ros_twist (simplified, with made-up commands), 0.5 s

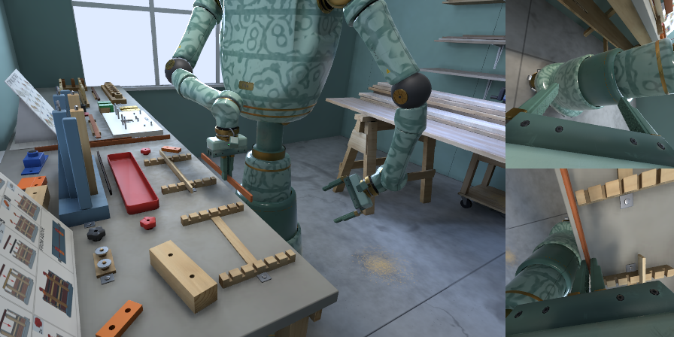R 273 46 861, 0 0 -100, 94 -35 0, 5. L -7 277 738, 30 -72 -62, -45 -68 58, 110. Base. Camera 898 647 1258, -72 -58 -39, -64 77 4

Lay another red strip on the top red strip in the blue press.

right_twist: {linear: {x: 0.116, y: -0.126, z: 0.130}, angular: {x: 0.00, y: 0.00, z: 0.00}}
right_gripper: {position: 0.000}
left_twist: {linear: {x: 0.000, y: 0.000, z: 0.000}, angular: {x: 0.00, y: 0.00, z: 0.00}}
left_gripper: {position: 0.110}
cmd_vel: {linear: {x: 0.000, y: 0.000}, angular: {z: 0.000}}
